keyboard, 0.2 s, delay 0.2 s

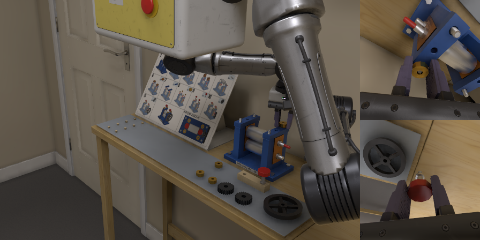R 348 529 873, 0 100 1, 95 0 -32, 34. L 316 510 1155, 0 100 1, -92 0 39, 24. Base. Camera 668, 0 40 92, 100 -1 0

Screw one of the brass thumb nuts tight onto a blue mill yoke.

R> x34 L> d1 e7 x9
